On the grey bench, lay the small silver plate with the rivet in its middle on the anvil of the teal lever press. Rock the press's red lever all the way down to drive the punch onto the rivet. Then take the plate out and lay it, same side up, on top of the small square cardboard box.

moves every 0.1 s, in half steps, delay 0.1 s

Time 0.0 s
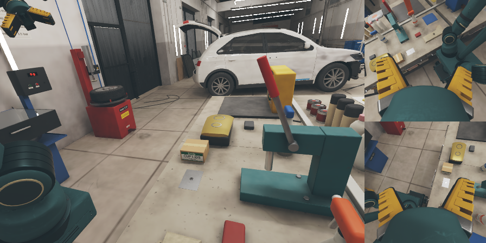C523 R451470358494567574600501507087e387476287 L378473415559563450423526442087e301469376

hold
R507518508498502500500
R521544519498506500500
R534570532496508500500
R542588541494510502500
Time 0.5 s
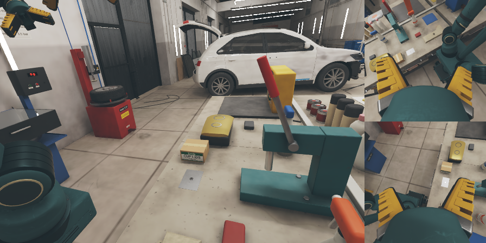C523 R454476361496568573600501504087e387476287 L378473415559563450423526442087e301469376

R547602545494512502500
R551610549494514500500
R553614549492514500500
R553612549492514500500
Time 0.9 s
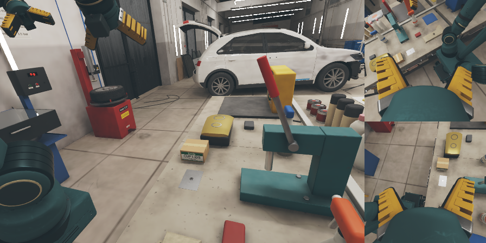C523 R464498371502571570600502496087e391473292 L378473415559563450423526442087e301469376

R553614551492516500500
R553612549494516500500
R553612549494514500500
R553612549494514500500
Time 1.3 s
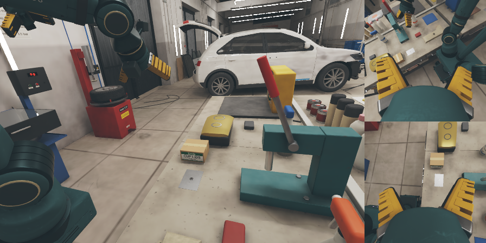C523 R475522382508575566599502485087e402469300 L378473415560563450423526442087e301469376

R553612551492514500500
R553614551492514500466
R551612549494514500500
R547614547494514500500
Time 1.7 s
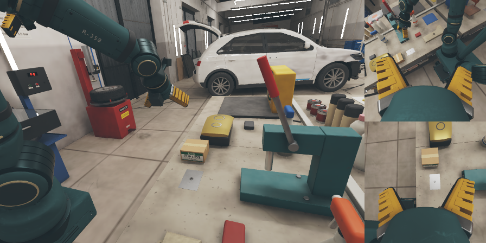C523 R486546392514579560597501476087e422467311 L378473415560563450423526442087e301469376

R543618543494514500500
R540620537496512500500
R530614528496508500500
R521598519
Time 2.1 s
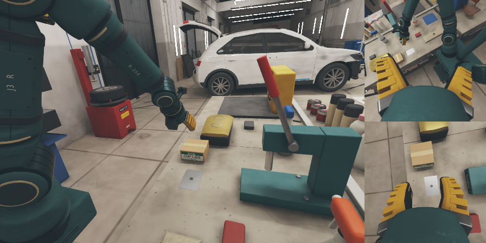C523 R495572401518581556595501467055e446473324 L378473415560563450423526442087e301469376

R515586515498504500500
R513588511498504500500
R509590509
R508590506500502498500
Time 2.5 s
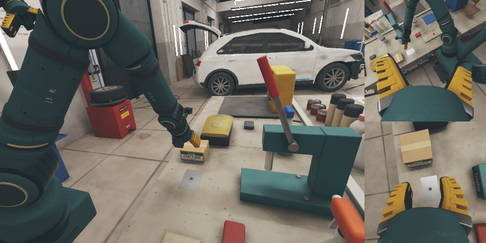C523 R498592404520582553594500465055e464484329 L378473415560563450423526442087e301469376

R506580504502502498500
R502570502502502500500
R500542500
hold
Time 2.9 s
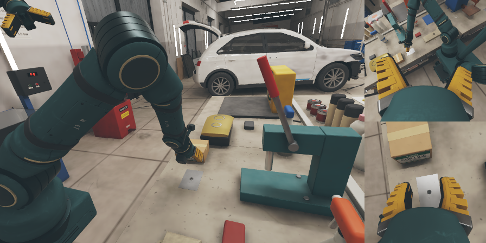C523 R499608405520582554593500464055e481502324 L378473415559563450423526442087e301469376

hold
hold
hold
hold
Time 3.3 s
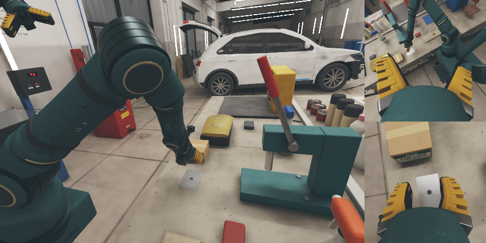C523 R499608405521582554593500464055e483504324 L378473415559563450423526442087e301469376

R502516502500500500460
R502532504500500500460
R504548504500500500460
R506558504
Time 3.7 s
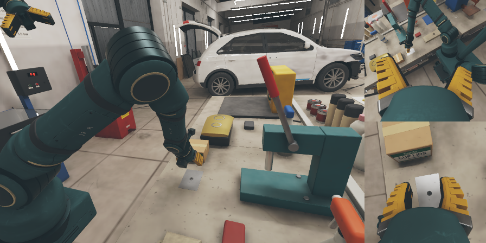C523 R499613405520582554593500464055e485507324 L378473415559563450423526442087e301469376

R504558504500500500460
R504554502500500500469
R502542500
R500528500
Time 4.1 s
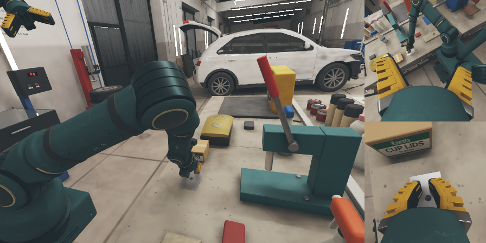C523 R500625406520582554593500464016e492520324 L378473415559563450423526442087e301469376

R500514500
hold
hold
hold
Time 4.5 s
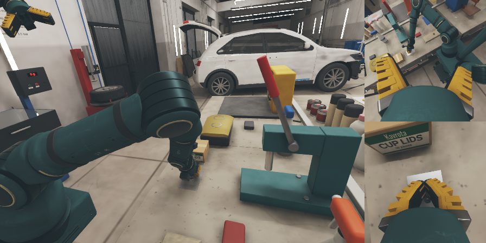C523 R500628406520582554593500464000e493524324 L378473415559563450423526442087e301469376

hold
R500502500
hold
R500504500
hold
R498502500500502500500
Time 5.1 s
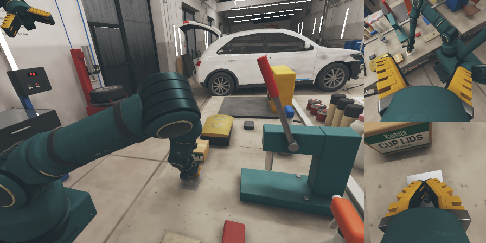C523 R500628406520582554593500464000e493525324 L378473415559563450423526442087e301469376

R494502504500508500500
R490502505500516500500
R488502507500520500500
R485502509500522500500
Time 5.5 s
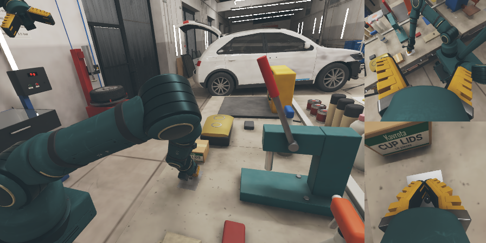C523 R499628406524582552591500459000e494526324 L378473415559563450423526442087e301469376

R481502511500526500500
R479502511500532500500
R477502513500536500500
R477502513500538500500
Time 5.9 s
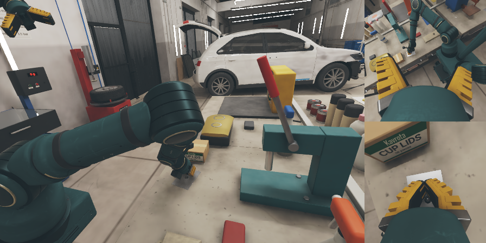C523 R495628408533582547582500442000e495530326 L378473415559563450423526442087e301469376

R477502515500538500500
R475502512500536500500
R475502512500538500500
R477502513500538500500
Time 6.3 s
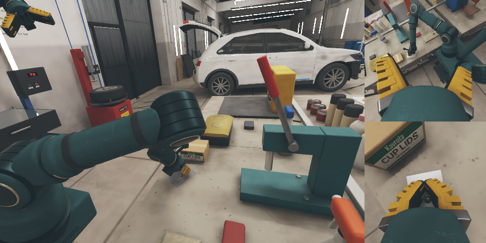C523 R490628411544582537563500422000e496535333 L378473415559563450423526442087e301469376

R477502515500536500500
R477502513500536500500
R477502513500538500500
R475502512500538500500
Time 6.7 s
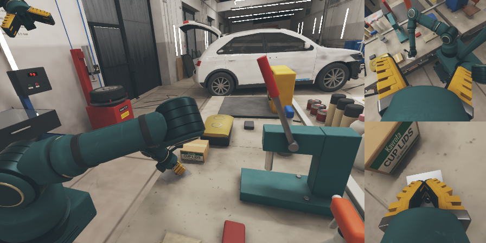C523 R486628413552582524541500409000e496540342 L378473415559563450423526442087e301469376

R477502513498536500500
R477502513500536500500
R479502511500532500500
R483502509500526500500
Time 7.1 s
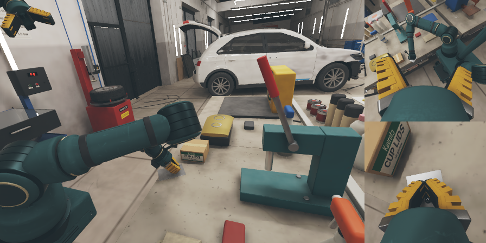C523 R481628416557582509515500401000e495545352 L378473415559563450423526442087e301469376

R485502509500524502500
R488502507500520502500
R492502505500512500500
hold
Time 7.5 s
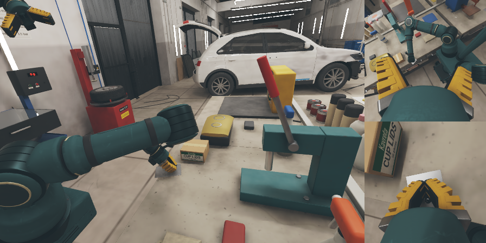C523 R477628417557582498497500400000e494548358 L378473415559563450423526442087e301469376

R500500500
hold
hold
R486486499496496498500
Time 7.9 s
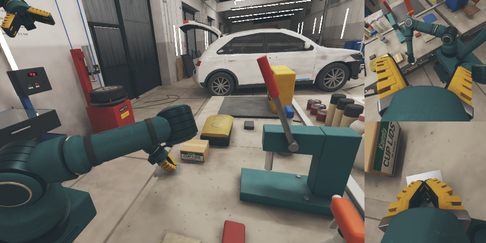C523 R477628418557582497495500400000e493549359 L378473415559563450423526442087e301469376

R468474500490488495500
R434474502483476491500
R408484500473466486500
R408492502467460486500
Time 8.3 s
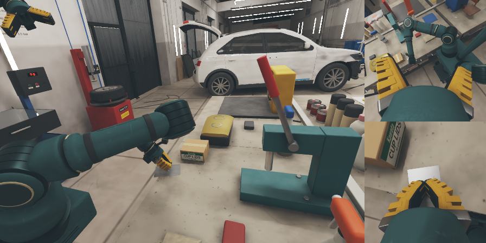C523 R470624418560580497504494400000e491546364 L378473415559563450423526442087e301469376

R426498501465460484500e444478591
R450504499463462484500e435458586
R468506500459460483500e439462572
R478508501457462483500e440470562
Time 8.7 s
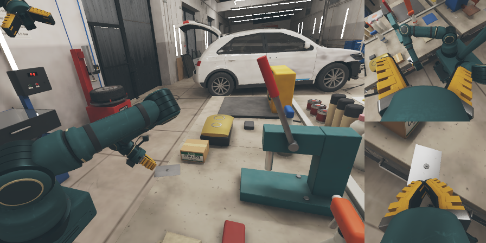C523 R454623418570571498530467411000e479541383 L378473415559563450423526442087e301469376

R482508501455460483522e440478558
R482508501455462483500e439480554
R484510501455466483500e443490549
R490512501455468483500e447502543
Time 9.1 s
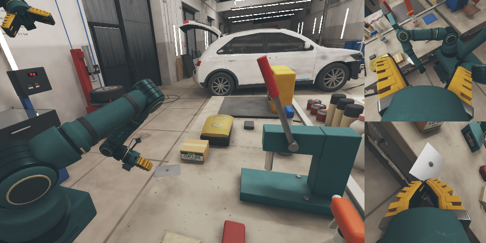C523 R449625418579561498547437438002e466536395 L378473415559563450423526442087e301469376

R496516500453468483500e441498542
R502518500451470483500e444502539
R506518500455474483500e462514528
R506514500463480488500e475516518
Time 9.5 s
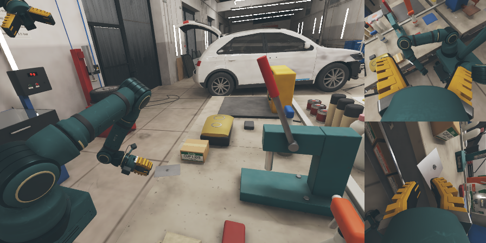C523 R448628418587549499547415476024e454536404 L378473415559563450423526442087e301469376

R506512498474486492500e473506516
R502506500486492495500
R500502500
hold
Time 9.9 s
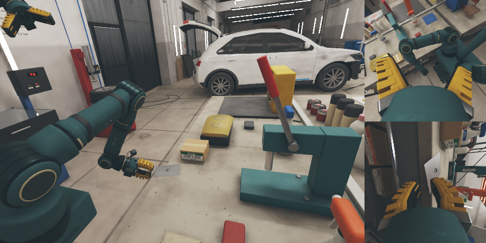C523 R450631418591542499542409499024e449538408 L378473415559563450423526442087e301469376

hold
hold
hold
R508500500
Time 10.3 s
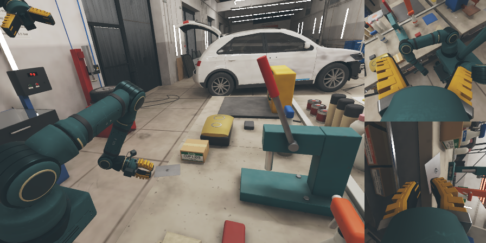C523 R450631418591542499542409499024e449538408 L378473415559563450423526442087e301469376

R520500499
R530502500
R534504498500500500476
R528502500
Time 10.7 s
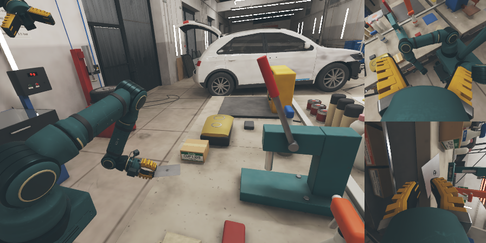C523 R454631418591542499542409499024e450538407 L378473415559563450423526442087e301469376

R522502499
R512502501
R504500500
hold
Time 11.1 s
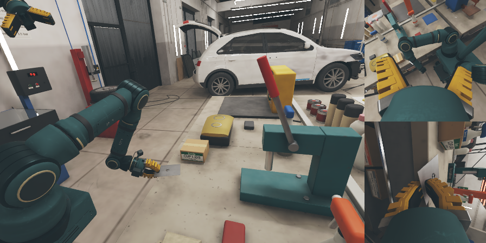C523 R458632418591542499542409499001e453537405 L378473415559563450423526442087e301469376

R500496500
R500476500
R500446500
R498414500500502502500
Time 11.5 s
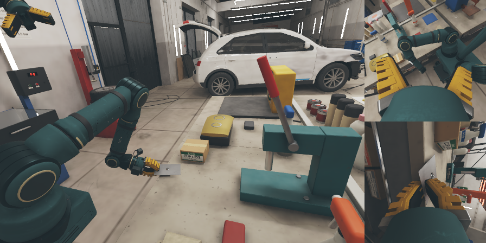C523 R458628418591542499542409499000e453535405 L378473415559563450423526442087e301469376

R500392498
R508382496500504500500e507400444
R525384491500506498500e512402433
R557416477498510498500e522424429
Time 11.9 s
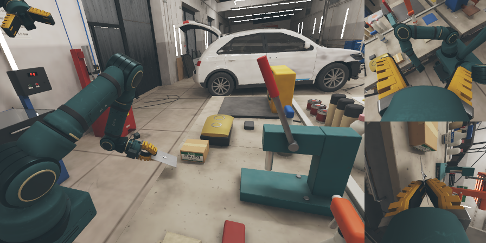C523 R459605417590543498543410498000e454515396 L378473415559563450423526442087e301469376

R590448465498512498500e532446428
R609476459500514500500e540468432
R613490457500514500500
R615496455500514500500
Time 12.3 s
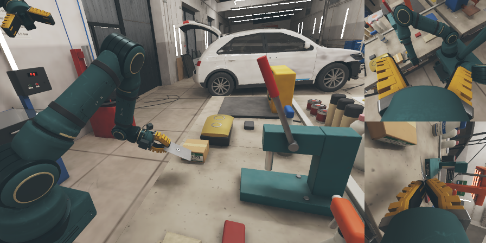C523 R479595410590543489542410495000e460503380 L378473415559563450423526442087e301469376

R613498457500514500500
R617498455500514498500
R613498457500512500500
R617498455500514500500
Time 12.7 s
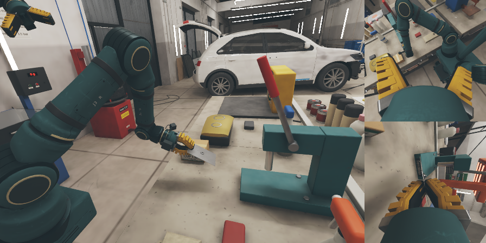C523 R503595400588542480541409491000e467501370 L378473415559563450423526442087e301469376

R613500455500514500500e530510462
R611510457500512500500
R603522460502510500500
R574534472502506500500
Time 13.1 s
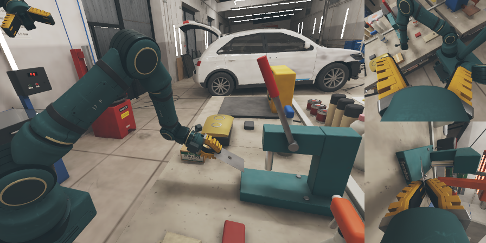C523 R528596391586542471540409487000e474503362 L378473415560563450423526442087e301469376

R549538483500504500500
R522524493
R506510498
hold
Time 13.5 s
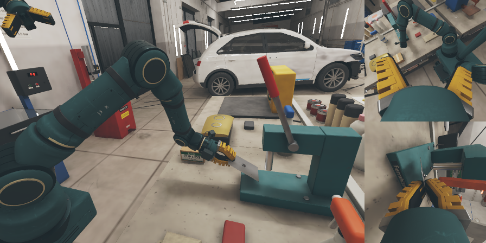C523 R537602388585543469540409485000e478509362 L378473415559563450423526442087e301469376

hold
hold
hold
R502516498
R506532496
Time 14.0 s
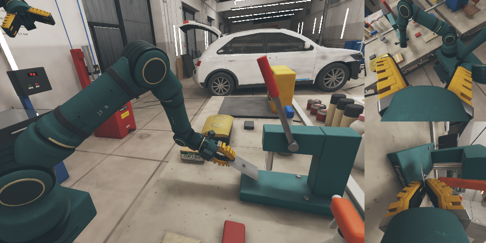C523 R537602388585543469540410485000e478509362 L378473415559563450423526442087e301469376

R512550495
R514560495
R510562493
R506556494
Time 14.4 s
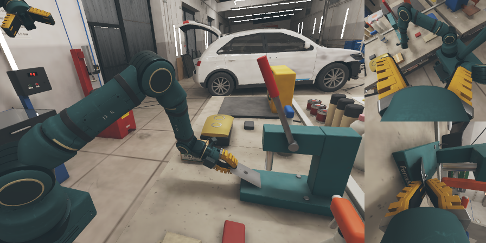C523 R539611387585543469540410486000e481516365 L378473415559563450423526442087e301469376

R504542496
R502532498500500500514
R502516500500498500513
hold
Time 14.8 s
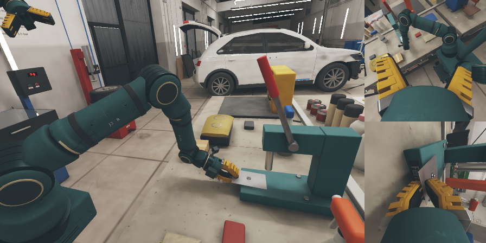C523 R540621386585542469539409486000e484524367 L378473415559563450423526442087e301469376

hold
hold
hold
R498500502
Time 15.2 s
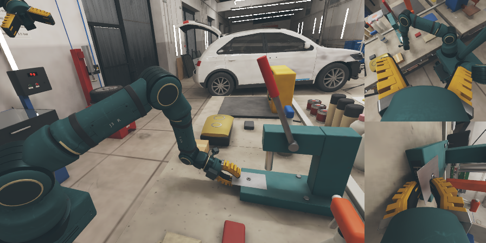C523 R540622386585542469540409486021e484525367 L378473415559563450423526442087e301469376

R486500505
R473500510
R463500514
R461500514502502500500
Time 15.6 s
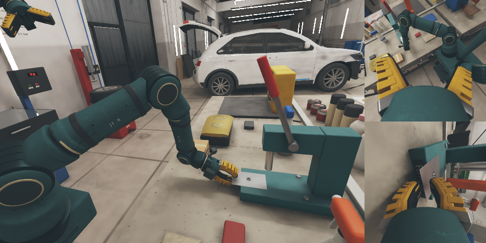C523 R537622387585542470540409486021e483524368 L378473415559563450423526442087e301469376

R471492510516508497500e498492496
R484486507532516494479
R494480502547524491500
R496478502555528491500
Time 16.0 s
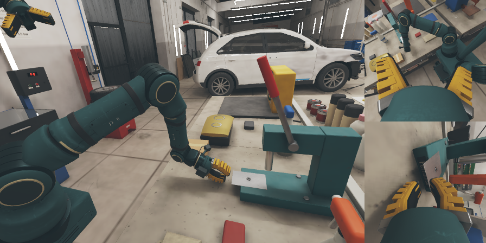C523 R531620389585544470537411473021e483523368 L378473415559563450423526442087e301469376

R498480498557530491500
R504482498557530489500
R508484496557532489500
R510486495557532491500
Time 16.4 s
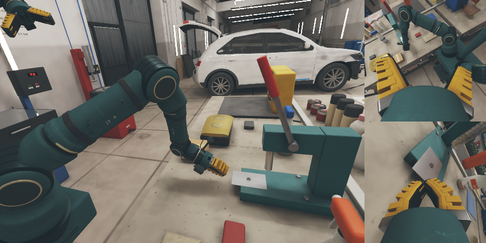C523 R531616389581551471521429433000e483518362 L378473415559563450423526442087e301469376

R514486493557534491500
R519488489555536491500
R531494484553536493500
R546500477551536493500e515502459
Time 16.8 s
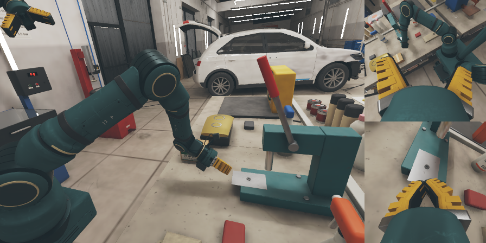C523 R534613388578557473496462408000e484515355 L378473415559563450423526442087e301469376

R552506473545532493500e516510461
R552510473536526494500e516514467
R535520484524516497500
R516526493512508499500
